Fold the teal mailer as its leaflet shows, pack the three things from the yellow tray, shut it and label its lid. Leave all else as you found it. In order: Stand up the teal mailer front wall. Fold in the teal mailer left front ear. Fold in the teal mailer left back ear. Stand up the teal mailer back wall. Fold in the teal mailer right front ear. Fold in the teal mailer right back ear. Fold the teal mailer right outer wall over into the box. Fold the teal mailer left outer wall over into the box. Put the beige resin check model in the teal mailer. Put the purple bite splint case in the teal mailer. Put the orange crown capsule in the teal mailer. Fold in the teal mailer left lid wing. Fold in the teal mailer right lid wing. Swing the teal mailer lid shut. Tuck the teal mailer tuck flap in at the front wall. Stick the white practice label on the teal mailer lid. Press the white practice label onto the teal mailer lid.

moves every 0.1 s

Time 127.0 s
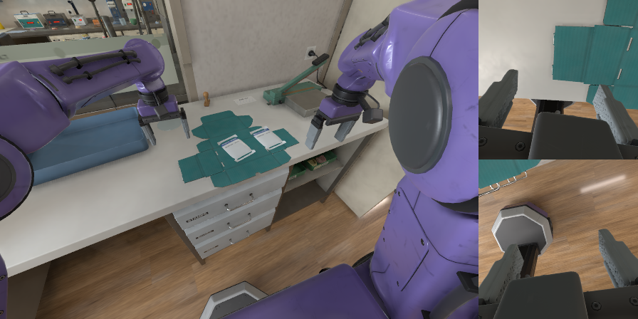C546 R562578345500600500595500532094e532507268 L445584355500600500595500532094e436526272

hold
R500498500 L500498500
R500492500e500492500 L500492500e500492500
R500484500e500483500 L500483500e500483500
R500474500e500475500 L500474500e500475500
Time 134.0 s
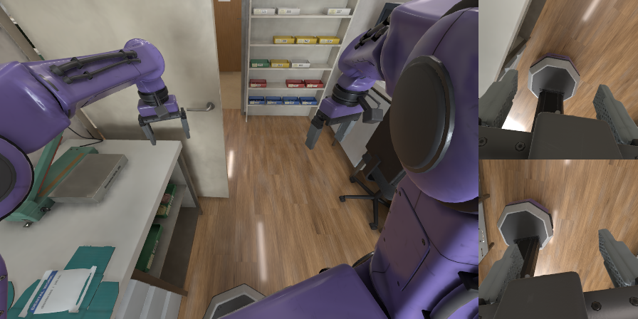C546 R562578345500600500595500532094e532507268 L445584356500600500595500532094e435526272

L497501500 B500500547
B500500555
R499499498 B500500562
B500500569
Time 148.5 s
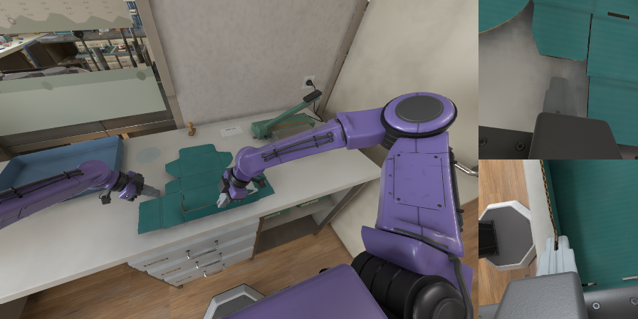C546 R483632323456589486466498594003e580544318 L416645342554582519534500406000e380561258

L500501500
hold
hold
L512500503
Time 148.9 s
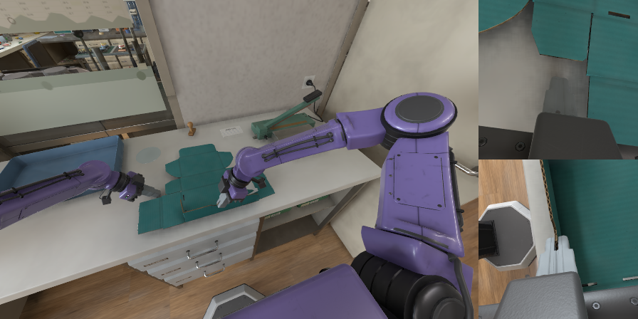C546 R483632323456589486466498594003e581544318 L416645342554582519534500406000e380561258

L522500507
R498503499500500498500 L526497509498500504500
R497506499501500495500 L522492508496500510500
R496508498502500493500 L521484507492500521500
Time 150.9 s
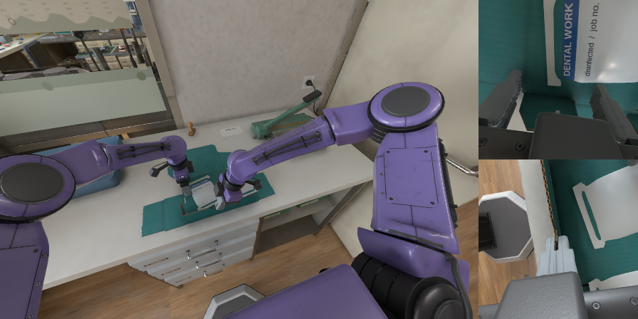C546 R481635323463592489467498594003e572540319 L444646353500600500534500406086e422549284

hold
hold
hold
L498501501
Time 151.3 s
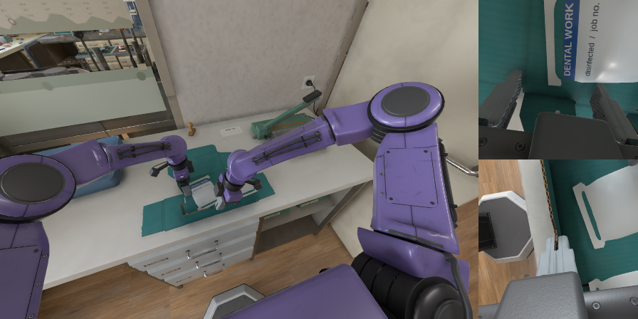C546 R481635323463592489467498594003e572540319 L444646354500600500534500406086e422549284

hold
hold
hold
hold
L489498497
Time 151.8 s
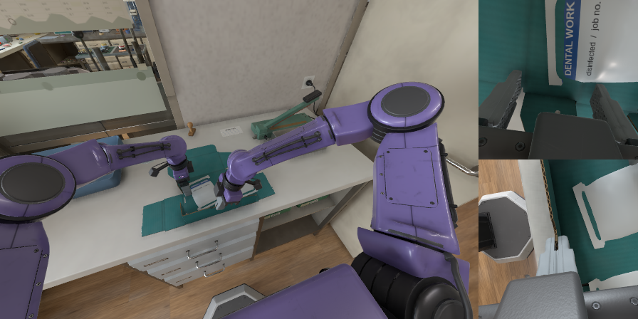C546 R481635323463592489467498594003e572540319 L443646354500600500534500406086e422549284

L480496494500501500500
L479495491
L488496490
L497494490
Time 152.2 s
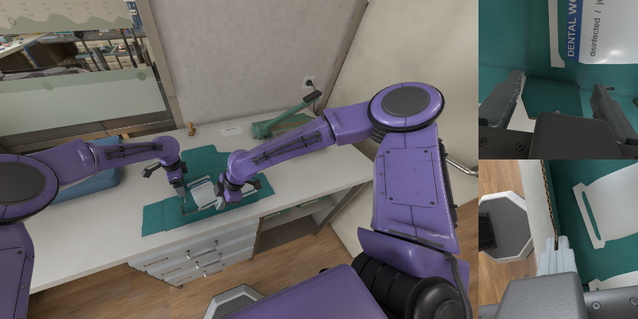C546 R481635323463592489467498594003e572540319 L438644352500600500533500406086e418546282

L501491491
L502487491
L504485489
L505483487
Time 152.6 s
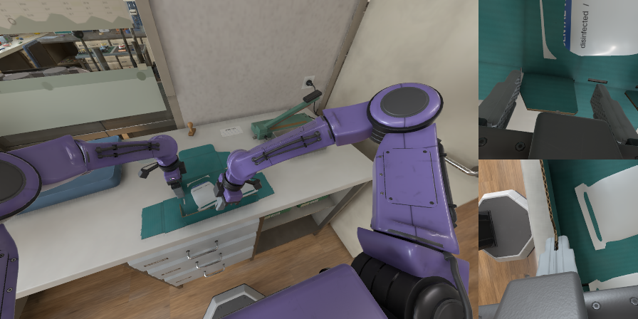C546 R481635322464592488465498594003e572540319 L438641349500600501533501406087e417542279

L506484484
L506485482
L507487480
L508488479497500499500
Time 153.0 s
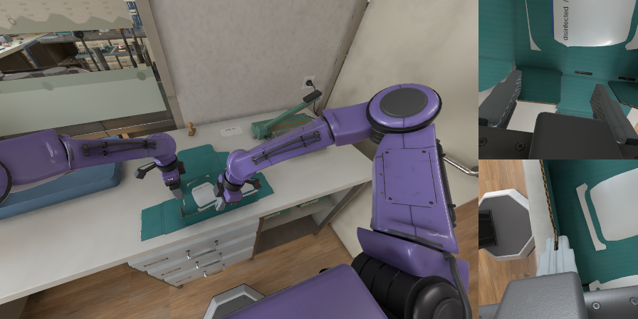C546 R481635322464593488465498594003e572540319 L440635343500600501533501406086e417535275

L507489481495500499500
L506491482494500498500
L506493482494500498500
L507495480
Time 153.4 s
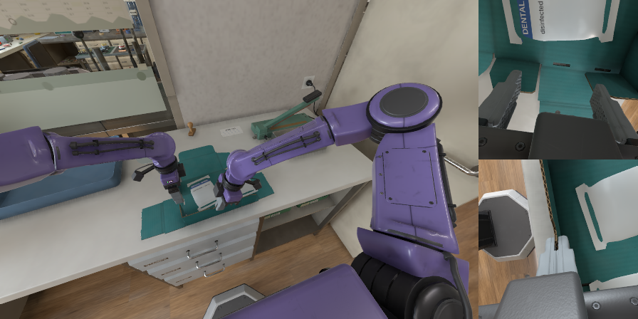C546 R481635322464593488465498594003e572540319 L443631336501600496533495406086e416532273

L508498479e495492491
L507501480e497491491
L506503483501500500500e498492492
L504505490503500501500
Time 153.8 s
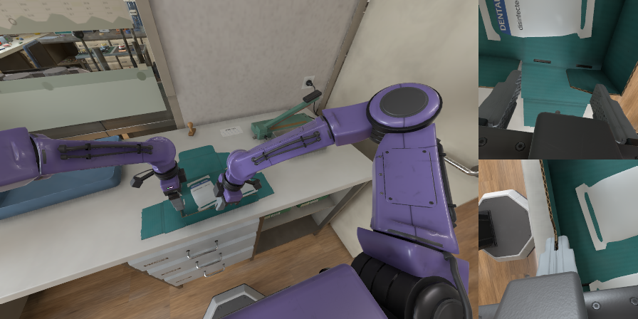C546 R481635322464593488465498594003e572540319 L445631329502600495533494406086e415529270

L503507495504500501500
L502507499
hold
hold
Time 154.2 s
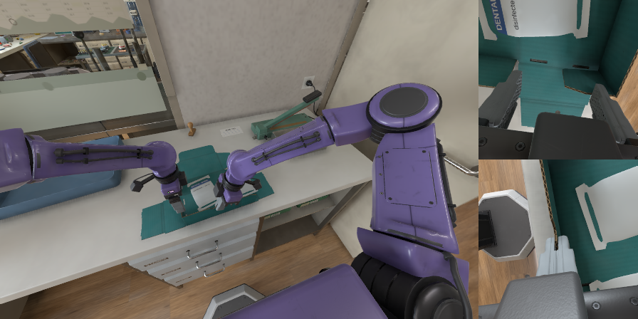C546 R481635322464593489465498594003e572540320 L446631328501600498533498406085e416527269

hold
L499501499
L494495500501499501460
L478493507502499500460
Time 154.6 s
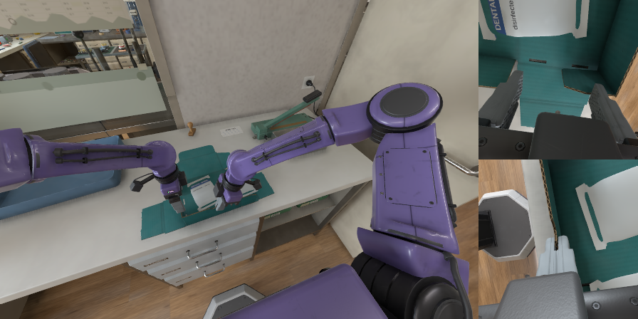C546 R481635322464593488465498594003e572540319 L446631328501600497533497406082e416527268

L461493519502499500460
L452500529502499498460
L454508536502499496473
L466520540503498495500
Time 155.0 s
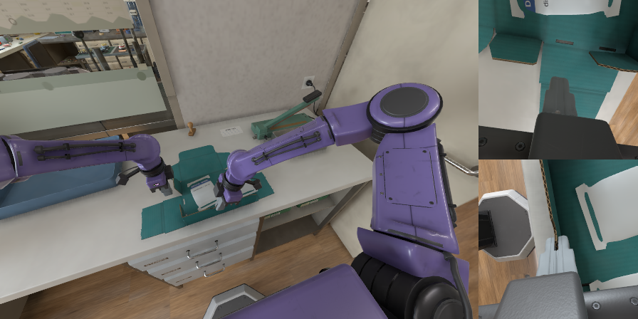C546 R481635322464593488465498594003e572540319 L433630335503600499534498406000e409530268

L481527541504498495500
L507525537502498500500
L531518532499499506500
L544515525498500507500
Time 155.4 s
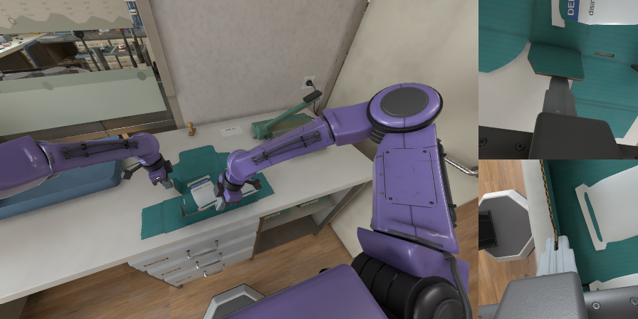C546 R482635322464593488465498594003e573540319 L431637347505600501536500407000e412541276

L543518520
L530523514500500502500
L519524510
R500506501 L509518506
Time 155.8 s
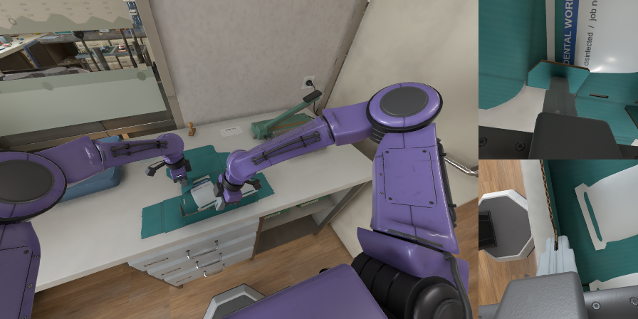C546 R481635322464593489466498594003e572540319 L442644353500600500536500407000e422547283

L504511504500500500540
R500507501 L501504502500500500540
R500508501 L500501501500500500540
L500500501500500500540
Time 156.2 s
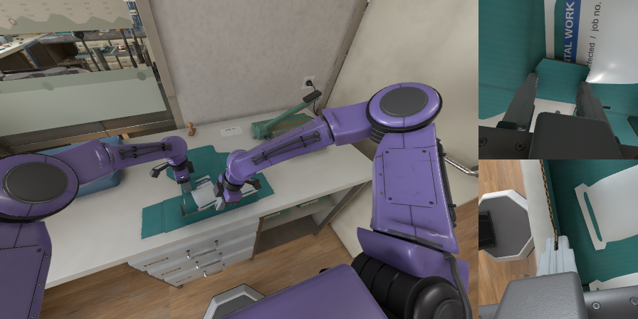C546 R481635322464593489466498594003e572540320 L444646353500600500536500407048e423549285

hold
hold
hold
hold
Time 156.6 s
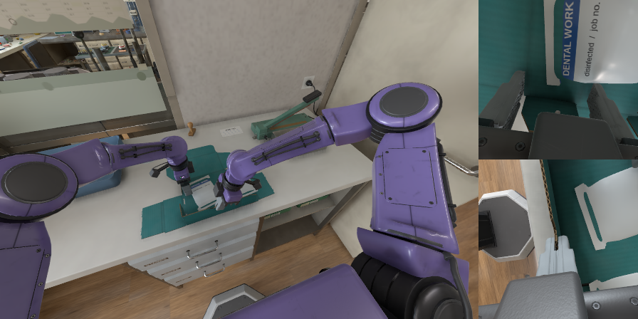C546 R481635323464593489466498594003e572540320 L444646353499600500536500407078e423548285

hold
hold
hold
hold
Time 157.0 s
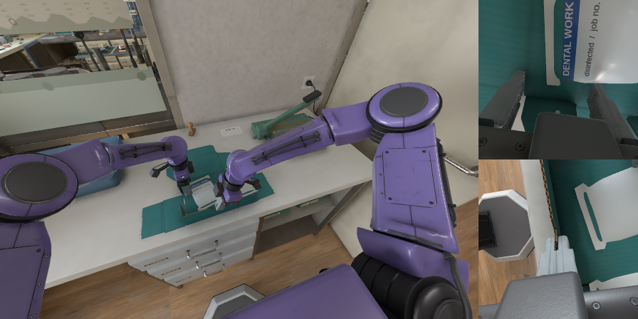C546 R481635323464593489466498594003e572540320 L444646353500600500536500407078e423548285

hold
L488494499500501499500e487496495
L477488496
L476486492
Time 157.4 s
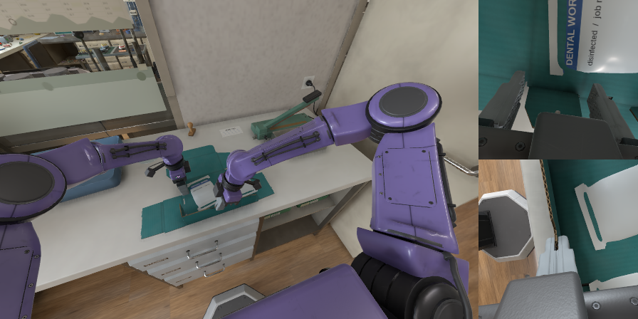C546 R481635322464593489466498594003e571540320 L441644353500600500535500406078e420547283

L485491491
L496496491
L501497492
L502494492
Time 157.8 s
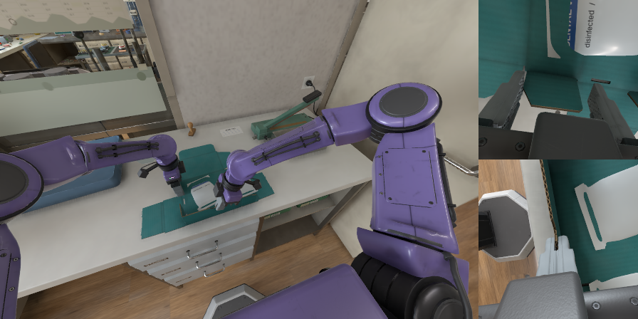C546 R481635322464593489465498594003e572540319 L437641349500600501535501406080e417544280

L503491490
L504487488
L505486486
L506486483
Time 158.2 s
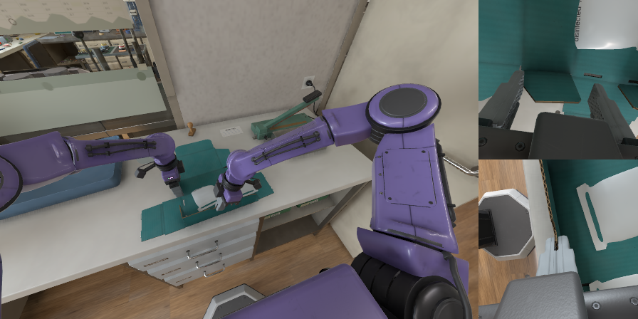C546 R481635322464593488464498593003e572541320 L438637347500600502535501406080e417539278

R499508502 L507487481
L508490479
L508493479
L506497484
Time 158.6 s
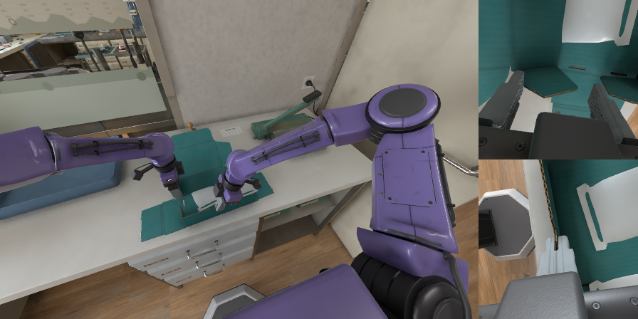C546 R481635322464593488464498593003e572541320 L440632341500600502535502406080e416533273

hold
hold
hold
hold
L503502491496499498500
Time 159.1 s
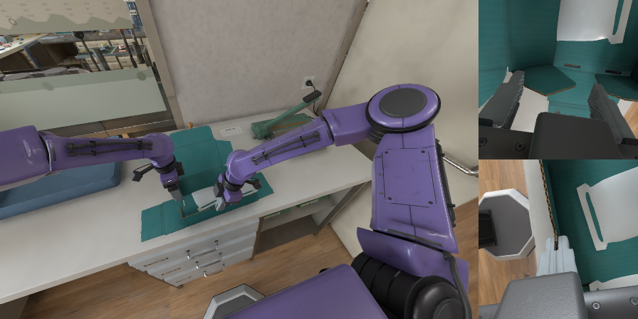C546 R481635322464593488464498593003e572541320 L441631339500600502535502406080e416531272

L506500485494498498500
L509499479493497497500
L510501477493498497500
L509504476494499498500
